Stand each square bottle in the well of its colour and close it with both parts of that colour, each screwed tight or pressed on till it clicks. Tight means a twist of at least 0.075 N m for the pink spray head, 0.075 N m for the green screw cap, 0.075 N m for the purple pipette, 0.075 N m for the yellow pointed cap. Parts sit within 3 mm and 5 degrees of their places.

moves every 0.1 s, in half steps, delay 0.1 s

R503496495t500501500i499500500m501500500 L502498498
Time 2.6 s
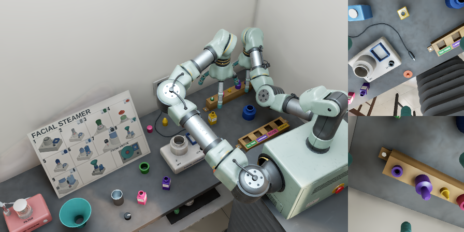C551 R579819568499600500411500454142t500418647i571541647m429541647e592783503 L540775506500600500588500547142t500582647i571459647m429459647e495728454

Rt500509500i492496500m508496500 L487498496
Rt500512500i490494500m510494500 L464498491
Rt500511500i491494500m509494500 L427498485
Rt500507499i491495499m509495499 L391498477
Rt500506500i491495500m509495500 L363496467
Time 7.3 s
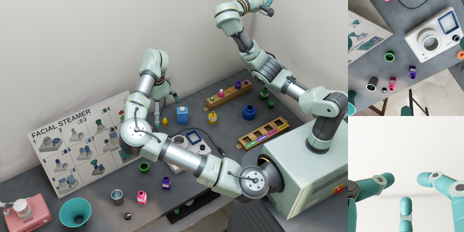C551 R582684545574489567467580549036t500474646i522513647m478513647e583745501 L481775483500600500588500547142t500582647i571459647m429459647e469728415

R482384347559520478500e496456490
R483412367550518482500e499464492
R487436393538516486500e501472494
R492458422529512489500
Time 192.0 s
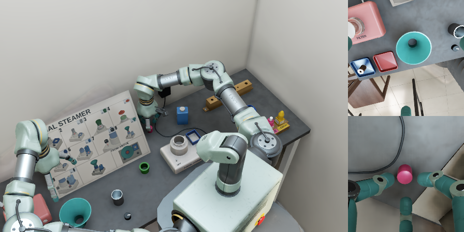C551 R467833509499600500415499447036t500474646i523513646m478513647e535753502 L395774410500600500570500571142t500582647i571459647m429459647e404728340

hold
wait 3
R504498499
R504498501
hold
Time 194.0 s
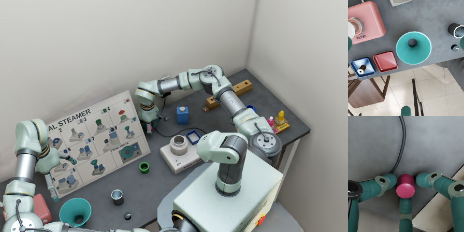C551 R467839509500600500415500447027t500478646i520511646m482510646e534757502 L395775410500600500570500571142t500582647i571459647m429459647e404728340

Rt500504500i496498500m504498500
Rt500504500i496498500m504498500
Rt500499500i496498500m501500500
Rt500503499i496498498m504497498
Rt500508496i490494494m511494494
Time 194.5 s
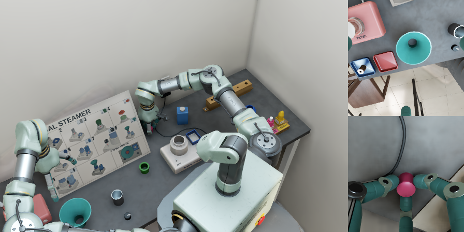C551 R467839509500600500415500447022t500480647i516509647m484509647e534757502 L395775410500600500570500571142t500582647i571459647m429459647e404728340

Rt500510496i489494494m512493494
Ri490494495
Rm511494494
hold
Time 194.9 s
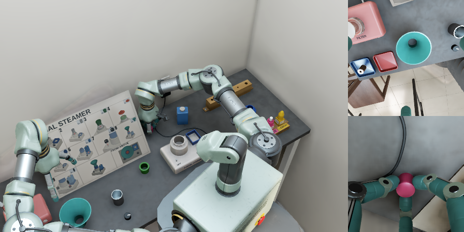C551 R467839509500600500415500447019t500482646i515509646m485508646e534757502 L395775410500600500570500571142t500582647i571459647m429459647e404728340

hold
R502474500
R508450499
R528420498e526444510 Le499502506
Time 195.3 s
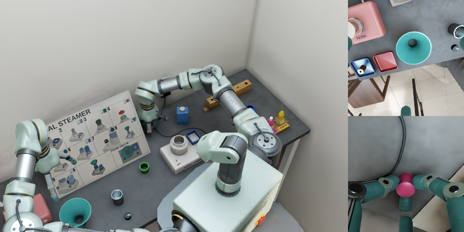C551 R467837509500600500415500447019t500482646i516509646m485508646e535755502 L395775410500600500570500571142t500582647i571459647m429459647e404728340

R556406497
R591404498
R619410497
R639422496t500509496i490494495m511493494
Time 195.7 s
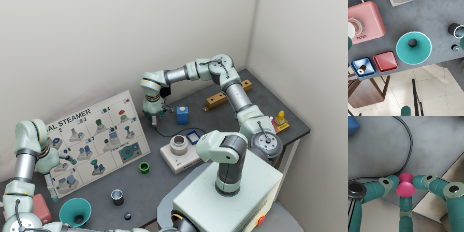C551 R478822509500600500415500447019t500482646i516509646m485508646e547744506 L395775410500600500570500571142t500582647i571459647m429459647e404728340

R647432495t500511495i488493494m513492493
R653442494t500512495i487492493m515491492
R655450496t500512494i486491492m515491491
R657456495
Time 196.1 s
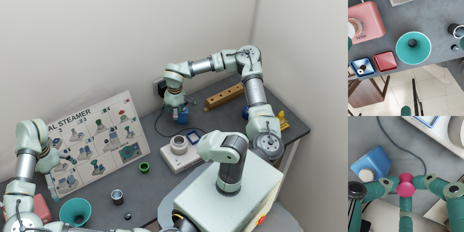C551 R502812509499600501416500447019t500482646i515509646m486508646e572738507 L395774410500600500570500571142t500582647i571459647m429459647e404728340

R657460495t500512494
R657464495
R659468495
R659474493500498498500
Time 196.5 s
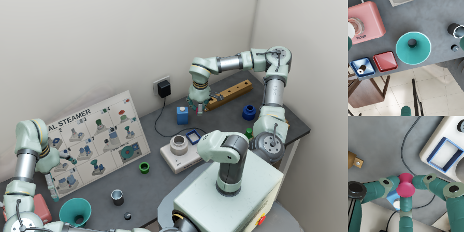C551 R527806508499600500416500446019t500482646i516509646m486508646e598739502 L395774410500600500570500571142t500582647i571459647m429459647e404728341

R661478493
R661482493
R661484495
R661490495
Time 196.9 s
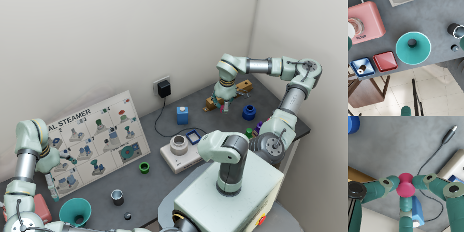C551 R550804508499600501416500446019t500482646i516509646m486508646e617744494 L396774410500600500570500571142t500582647i571459647m429459647e404728341

R661494495
R661502495e590588401
R659510495500500498500e583572396
R651524494e574544395
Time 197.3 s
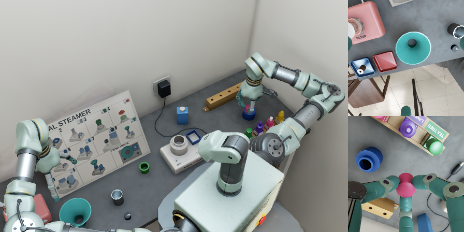C551 R575803508499600501416500446019t500482646i516509646m486508646e636758478 L396774410500600500570500571142t500582647i571459647m429459647e404728341

R639536494e562526403
R607544495
R572546497
R538536498
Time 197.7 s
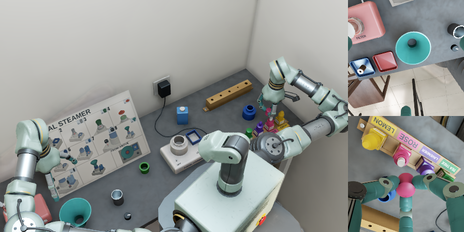C551 R597810507499600500416499446019t500482646i516509646m486508646e648766460 L396774410500600500570500572142t500582647i571459647m429459647e404728341

hold
hold
hold
hold
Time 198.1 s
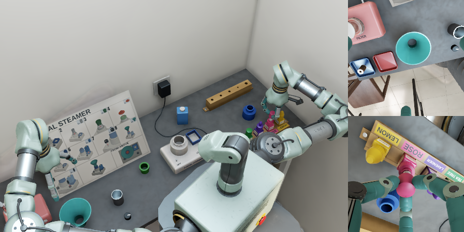C551 R599813507500600500416500446019t500482646i516509646m486508646e649767458 L396775410500600500570500571142t500582647i571459647m429459647e404728341

hold
hold
R497496496
hold
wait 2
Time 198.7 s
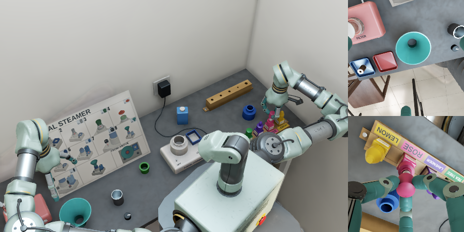C551 R599813507500600500416500446019t500482646i516509646m486508646e649767458 L396774410500600500570500571142t500582647i571459647m429459647e404728341

hold
R501502496
R501510496
R501516496
R501518496
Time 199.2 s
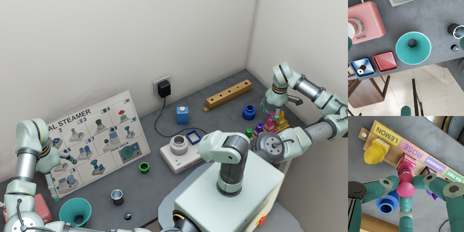C551 R599815507500600500416500446019t500482646i516509646m486508646e649768458 L396774410500600500570500571142t500582647i571459647m429459647e404728341

R501518496
R501516496
R499516496
R500514498
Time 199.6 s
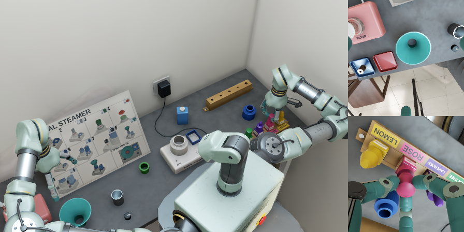C551 R599818507500600500416500446019t500482646i516509646m486508646e649769457 L396774410500600500570500571142t500582647i571459647m429459647e404728341

R500510498
hold
hold
hold
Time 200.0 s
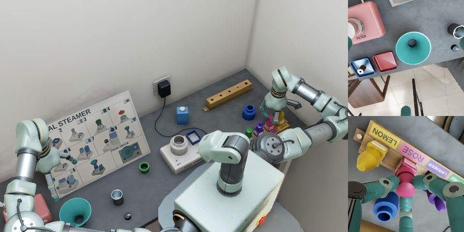C551 R599819507500600500416500446019t500482646i516509646m485508646e649769457 L396774410500600500570500571142t500582647i571459647m429459647e404728341

Rt500506497i492496496m507495496
Rt500501500i499500500m501500500
Rt500499500i501501500m499501500
Rt500497500i502501500m498501500
Rt500497500i503501500m497501500
Rm498501500
Ri502501500m497502500
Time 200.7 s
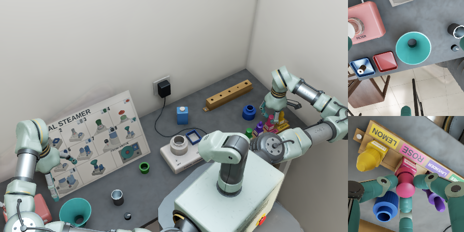C551 R599820507500600500416500446026t500478646i518510646m483510646e649769457 L396774410500600500570500571142t500582647i571459647m429459647e404728341

Rt500499500
R502486498t500499500i501501500
R502468498t500499500m499501500
R502460498t500504500i496498500m504498500e497490509
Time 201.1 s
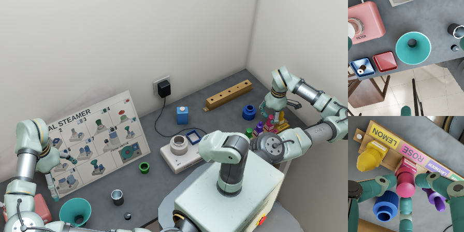C551 R599818507500600500416500446030t500477646i520511646m480511646e649769457 L396774410500600500570500571142t500582647i571459647m429459647e404728341

Ri496498500m504498500
Rt500504500
Rt500504500i496498500m504498500
Rt500504500i496498500m504498500
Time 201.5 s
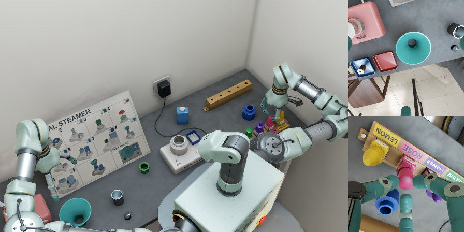C551 R599815507500600500416500446020t500482646i516509646m484509646e649768457 L396774410500600500570500571142t500582647i571459647m429459647e404728341

R502496498t500504500i496498500m504498500
Rt500504500i496498500m504498500
Rt500504500i496498500m504498500
Rt500504500i496498500m504498500
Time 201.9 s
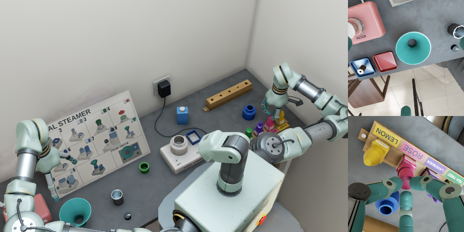C551 R600815507500600500416500446010t500487646i511507646m489507647e649768457 L396774410500600500570500571142t500582647i571459647m429459647e404728341

Rt500504500i496498500m504497500
Rt500504500i496498500m504497500
Rt500504500i496497500m504497500
Rt500504500i496497500m504498500
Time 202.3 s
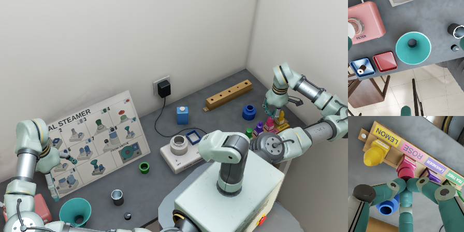C551 R600815507500600500416500446001t500492647i507504647m493504647e649768457 L396774410500600500570500571142t500582647i571459647m429459647e404728341

Rt500502499i496498498m504498498
R499500496t500505498i494497497m506496497
R499508496m507496497
R499514496i494497497m506497497
R500518498
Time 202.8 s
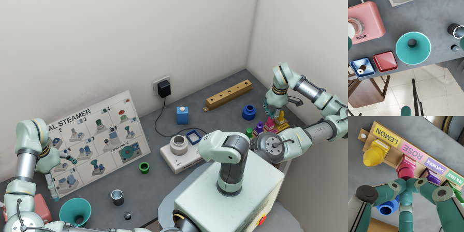C551 R599815507500600500416500446000t500492647i507504647m494503647e649768457 L396774410500600500570500571142t500582647i571459647m429459647e404728341

R502524498t500508496i490494494m510494494
R502532498498500500500t500517490i479488485m521489485
R504534497t500524484i471484475m529484475
R504532497i471484476
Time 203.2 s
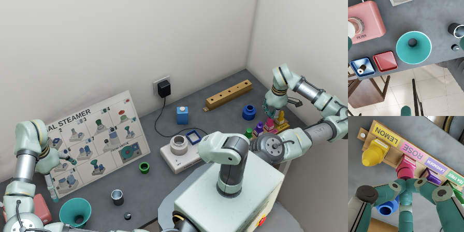C551 R599816507500600502416501446000t500494646i506503646m495503646e649769457 L395774409500600500570500571142t500582647i571459647m429459647e404728341

R506522497m528484476
R506506497i472484477
R506488497t500519488i475486480m525486480
R504466497t500505494i490495491m510495491
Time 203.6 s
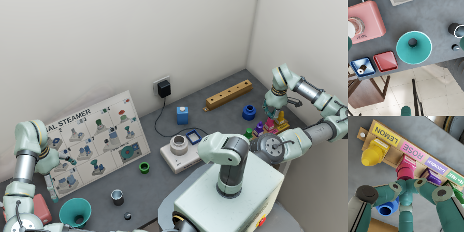C551 R599816507500600501416500446000t500494646i505503646m495503646e649768457 L395775409500600500570500572142t500582647i571459647m429459647e404728341

R503458495t500488500i508505499m491505499
R501462496t500484501i515509501m485509501
R499478494t500485502e497500507
hold
